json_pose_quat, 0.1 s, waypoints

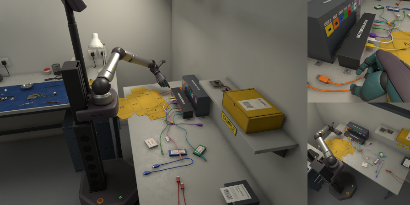R 586 345 909, 55 -1 -83, -1 -100 1, 13, tips 15 27 124, 15 67 126, 6 43 75, -10 40 66, -21 39 60. Base. Camera 201 -1341 1819, 13 84 -53, 98 -17 -4
{"arm": {"position": [0.586, 0.345, 0.909], "rotation": [0.005, 0.958, -0.006, 0.288], "gripper": 0.013, "thumb": [0.015, 0.027, 0.124], "index": [0.015, 0.067, 0.126], "middle": [0.006, 0.043, 0.075], "ring": [-0.010, 0.040, 0.066], "little": [-0.021, 0.039, 0.060]}, "base": [0.000, 0.000, 0.000]}

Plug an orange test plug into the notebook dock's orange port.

{"arm": {"position": [0.614, 0.370, 0.909], "rotation": [0.001, 0.959, -0.003, 0.285], "thumb": [0.015, 0.028, 0.124], "middle": [0.006, 0.044, 0.074]}, "base": [0.000, -0.001, 0.000]}
